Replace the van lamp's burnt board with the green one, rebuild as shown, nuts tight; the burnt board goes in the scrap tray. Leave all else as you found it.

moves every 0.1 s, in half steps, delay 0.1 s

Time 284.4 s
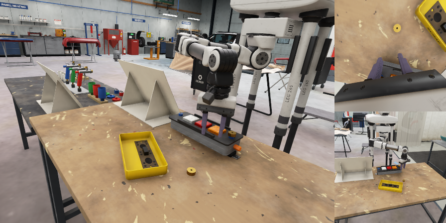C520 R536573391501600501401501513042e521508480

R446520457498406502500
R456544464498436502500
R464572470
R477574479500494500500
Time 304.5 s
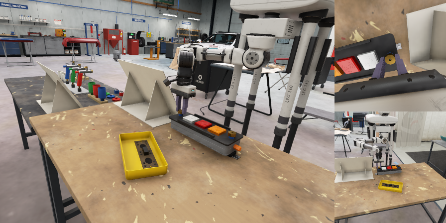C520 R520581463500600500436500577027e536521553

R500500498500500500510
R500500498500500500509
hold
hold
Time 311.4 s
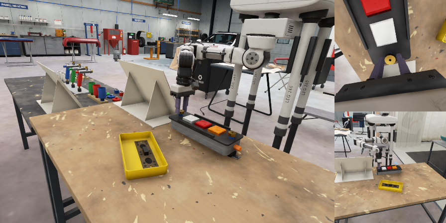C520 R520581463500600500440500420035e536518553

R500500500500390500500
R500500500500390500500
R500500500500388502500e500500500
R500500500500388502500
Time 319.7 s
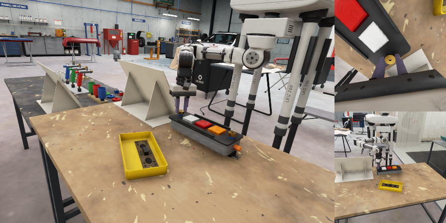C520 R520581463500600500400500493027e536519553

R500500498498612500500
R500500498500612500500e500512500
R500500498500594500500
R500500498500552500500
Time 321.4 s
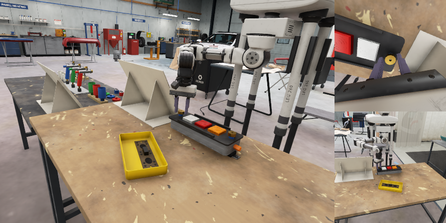C520 R520581463500600500400500509036e536519553

R500500498500390500500
R500500500500390500500
R500500500500388500500
R500500500500388500500e500500500
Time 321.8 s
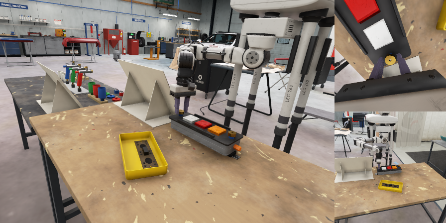C520 R520581463500600500425500434036e536518553

R500500500500390500500
R500500500500390500500
R500500500500388502500
R500500500500388502500e498500498
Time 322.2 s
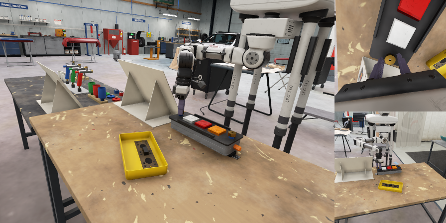C520 R520581463500600500497500400036e536517553

R500500500502390500500
R500500500502390500500
R500500500500388500500
R500500500500392500500
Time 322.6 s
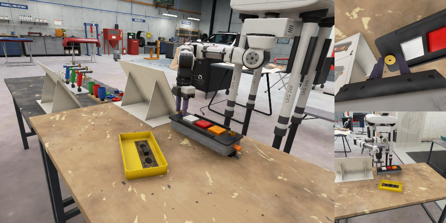C520 R520581463500600500571500429036e535516552

R500500500500426500500
R500500500500468500500
hold
R500500500500500500483
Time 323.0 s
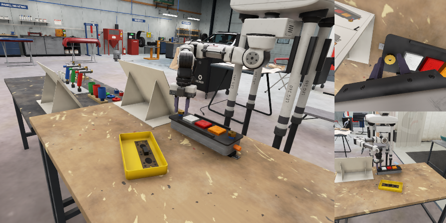C520 R520581463500600500594500466036e535516552

hold
R500500500
hold
hold
hold
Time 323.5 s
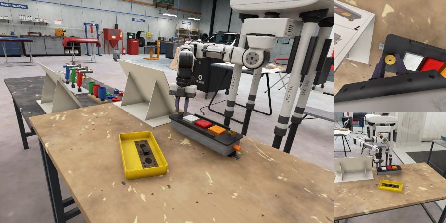C520 R520581463500600500594500466027e535516552

R500500500500504500500
R500500500500536500500e500508500
R500500500500576500490
R500500500500598500500
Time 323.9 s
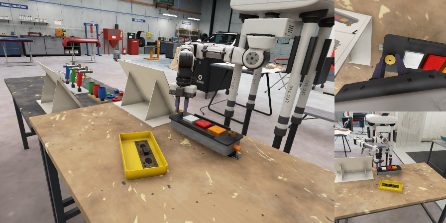C520 R520581463500600500581500442027e535517552

R500500500500604500500
R500500500500606500500e498508500
R502500500500606500500
R502500500500606500500
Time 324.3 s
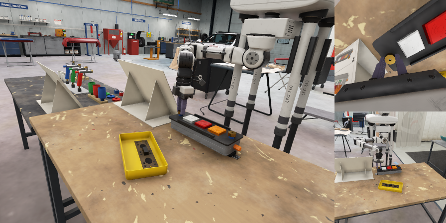C520 R520581463500600500518500402027e535517552

R502500500500604500500
R502500500498604500500
R502500498498606500500
R502500498498606500500e500510498
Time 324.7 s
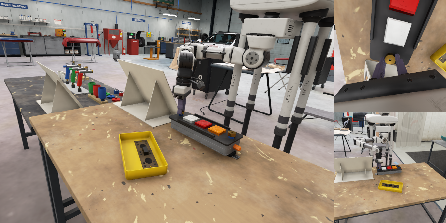C520 R520581463500600500444500417027e535517552

R502500498498606500500
R500500498498606500500
R500500498498604500500
R500500498498598500500
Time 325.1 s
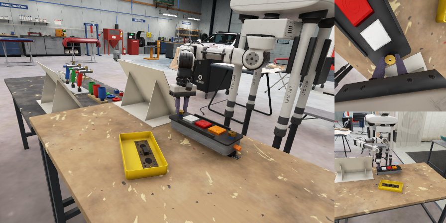C520 R520581463500600501402500479027e535518552

R500500498498590500500e502514502
R500500498498580500500
R500500498498568500500
R500500498498556500500
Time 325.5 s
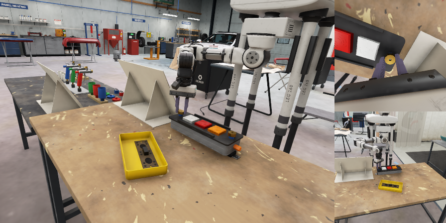C520 R520581463500600501407500537027e536520553

R500500498498546500500
R500500498498534500500
R500500498500524500500
R500500498500514500500
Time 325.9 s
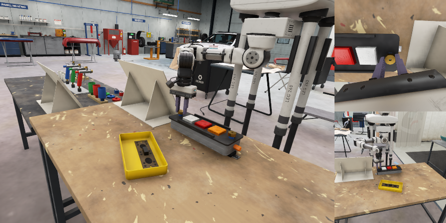C520 R520581463500600500419500559027e536520553

hold
hold
R500500498500502500515
hold
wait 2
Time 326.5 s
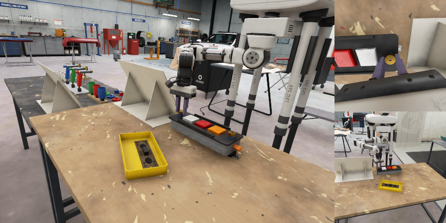C520 R520581463500600500421500561031e536520552

hold
hold
R500492502
R500474502
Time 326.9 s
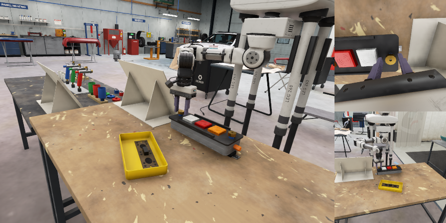C520 R520581463500600500421500562042e536520552

R506450502500500500518
R522426503
R540412506
R555410509500500500500e511460509
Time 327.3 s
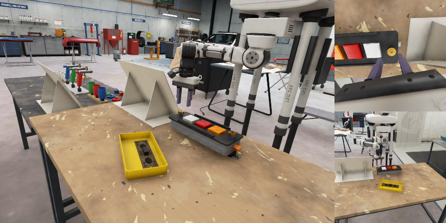C520 R525566464500600500421500562051e536513554

R563412511
R565416511
R559426509
R544446506
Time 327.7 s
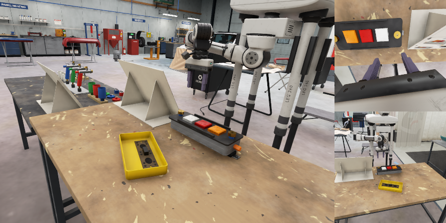C520 R537549466500600500421500562060e539504556

R526466505
R512486501
R504496500
hold
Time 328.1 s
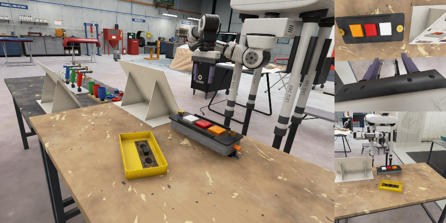C520 R541544466500600500421500562060e540501556

hold
hold
hold
hold
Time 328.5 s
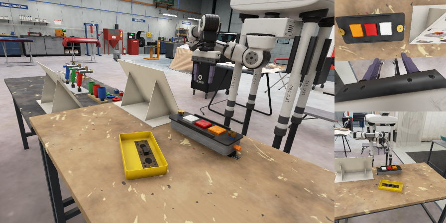C520 R541544466500600500421500562060e540501556

hold
hold
hold
hold
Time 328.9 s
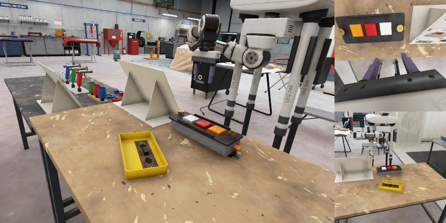C520 R541544466500600500421500562060e540501556

done
